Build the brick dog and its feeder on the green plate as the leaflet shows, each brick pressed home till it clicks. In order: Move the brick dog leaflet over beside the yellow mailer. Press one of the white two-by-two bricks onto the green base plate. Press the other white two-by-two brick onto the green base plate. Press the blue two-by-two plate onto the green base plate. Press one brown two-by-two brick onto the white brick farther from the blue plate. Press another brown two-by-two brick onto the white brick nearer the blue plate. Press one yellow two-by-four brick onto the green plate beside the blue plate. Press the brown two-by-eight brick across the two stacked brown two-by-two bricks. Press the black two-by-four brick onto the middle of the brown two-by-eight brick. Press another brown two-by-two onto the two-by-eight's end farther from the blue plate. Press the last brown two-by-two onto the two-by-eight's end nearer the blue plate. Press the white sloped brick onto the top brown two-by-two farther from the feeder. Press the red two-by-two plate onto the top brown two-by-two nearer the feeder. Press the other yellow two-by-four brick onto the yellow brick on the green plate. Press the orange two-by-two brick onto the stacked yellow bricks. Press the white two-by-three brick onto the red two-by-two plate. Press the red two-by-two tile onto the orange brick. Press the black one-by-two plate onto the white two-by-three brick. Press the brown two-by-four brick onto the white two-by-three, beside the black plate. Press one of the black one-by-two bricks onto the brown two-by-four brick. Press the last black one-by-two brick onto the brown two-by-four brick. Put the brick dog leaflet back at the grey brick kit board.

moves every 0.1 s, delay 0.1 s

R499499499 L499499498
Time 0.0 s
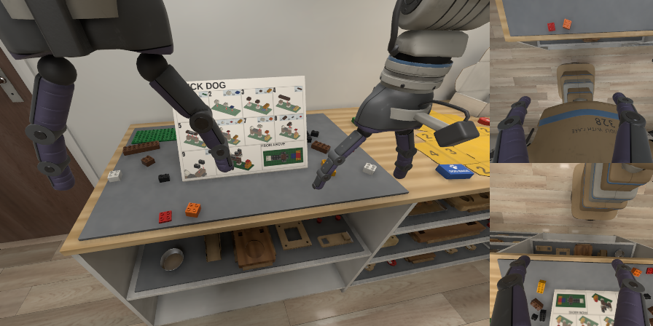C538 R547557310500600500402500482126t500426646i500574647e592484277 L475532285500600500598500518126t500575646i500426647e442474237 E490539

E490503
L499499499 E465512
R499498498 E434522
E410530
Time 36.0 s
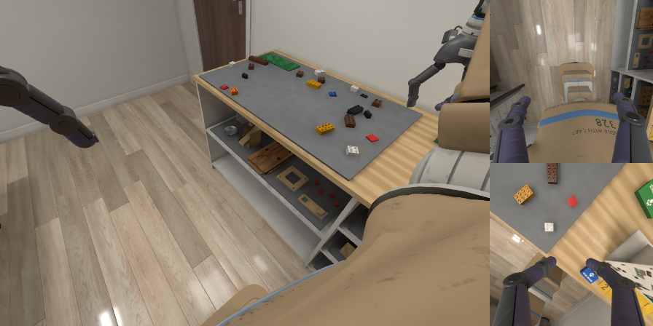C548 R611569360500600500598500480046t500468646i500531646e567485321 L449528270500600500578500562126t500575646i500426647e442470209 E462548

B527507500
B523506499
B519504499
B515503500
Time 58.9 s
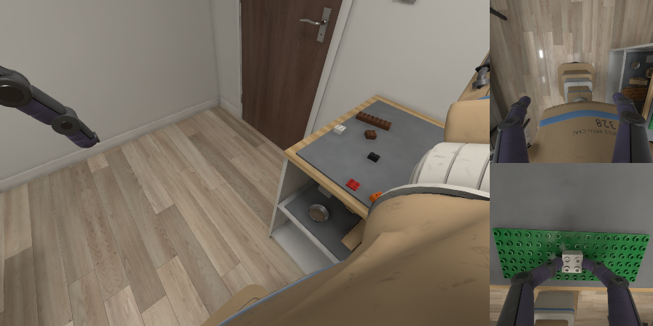C547 R628619295500600498562499422025t500480645i500522646e598513324 L449528270500600500578500562126t500575646i500426647e443470209 E462548

R500490499t500496500i500505500
R498482501t500490500i500509500
R490476512t500491501i500507501
R481475525500499500500
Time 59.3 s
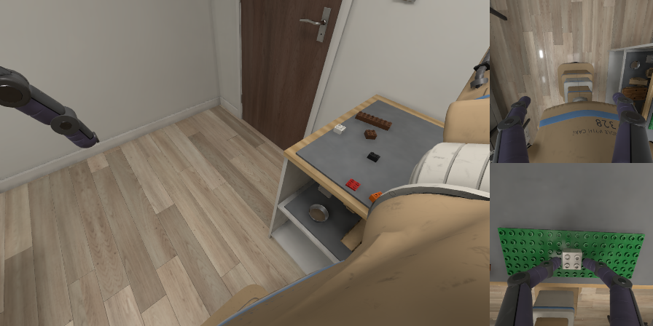C547 R628615295500600498562499422036t500474645i500527646e595511324 L449528270500600500578500562126t500575646i500426647e442470209 E462548

R473481539
R468488547501498500500
R467494549
R465496551500498501500
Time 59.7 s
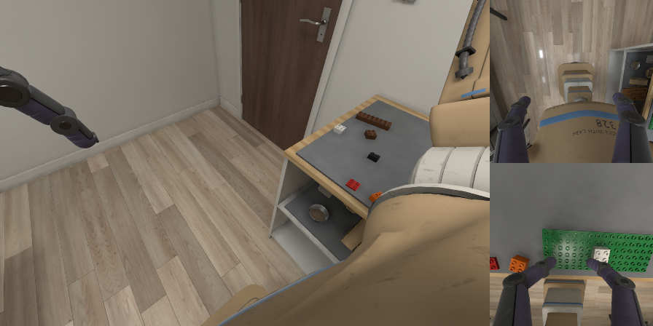C547 R617608311501600499564498423047t500468646i500532647e579501329 L449528270500600500578500562126t500575646i500426647e443470209 E462548

R466498549500498501500e463493506
R466498549
R467499550501499500500
R466500550501498500500
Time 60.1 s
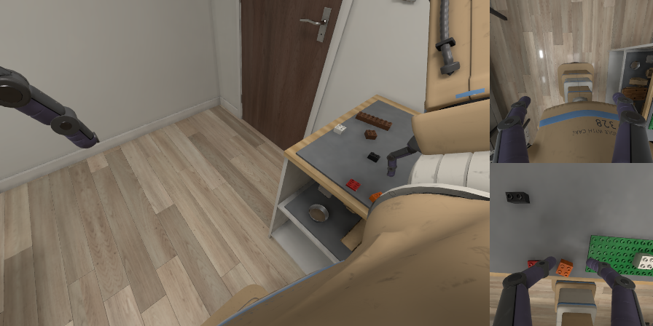C547 R601607336500600498565498424047t500468646i500532647e558499333 L449528270500600500578500562126t500575646i500426647e443470208 E462548

R466501549
R465501550502498501500e484505503
R466502550e489507504
R466501550501499501500e492510506
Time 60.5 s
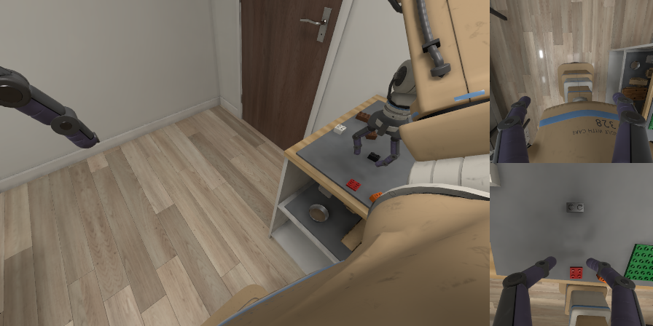C548 R586609357500600499568499426047t500468646i500532647e550501334 L449528270500600500578500562126t500575646i500426647e443470208 E462548

R466502549501498500500e494514508
R467502548
R470502544501499501500
R474502539501499501500
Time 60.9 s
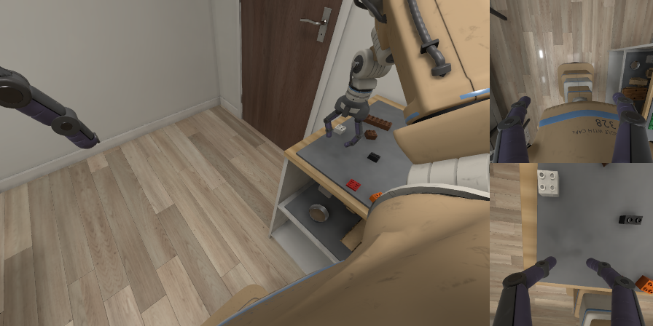C548 R571610379500600499569499428047t500468646i500532647e548508338 L449529270500600500578500562126t500575646i500426647e443470208 E462548

R482501527
R488500517502499500500
R494498508
R498498501
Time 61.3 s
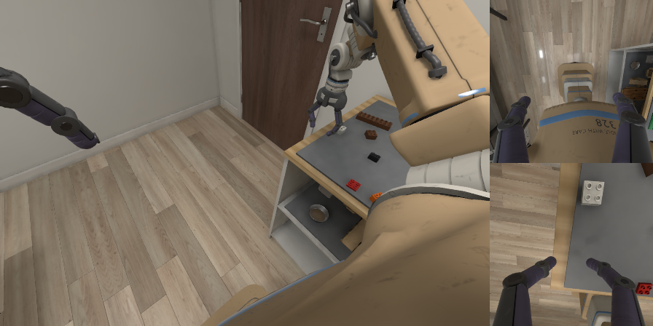C548 R564611390500600500570500429047t500468646i500532647e548512340 L450528269500600500578500562126t500575646i500426647e443470208 E462548

hold
hold
hold
hold
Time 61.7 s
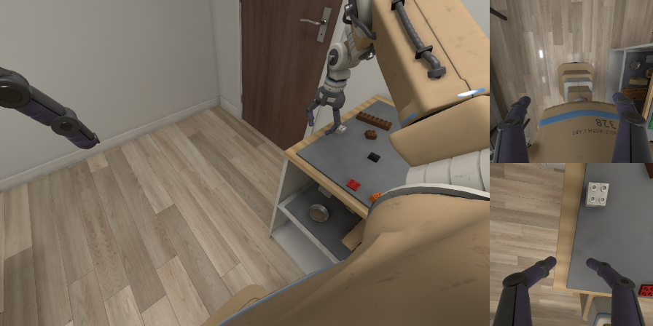C548 R564611390500600500570500429047t500468646i500532647e548512340 L450528270500600500578500562126t500575646i500426647e443470208 E462548

hold
R500498497
hold
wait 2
B499497500
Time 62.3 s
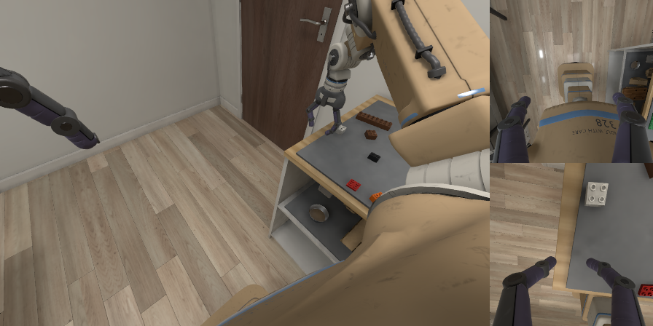C548 R564611390500600500570500429047t500468646i500532647e548512340 L450528270500600500578500562126t500575646i500426647e443470208 E462548

B497487500
R501499499 B494474499
B492464499
B490458499
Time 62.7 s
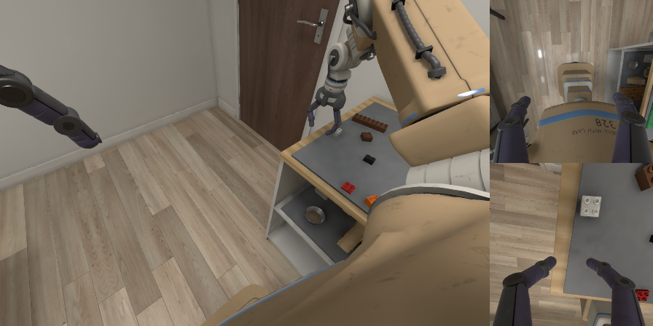C547 R565611390500600501570500429047t500468646i500532647e548512339 L450529270500600500578500562126t500575646i500426647e442470208 E462548

B490458499
B492462499
B494473499
B497485499
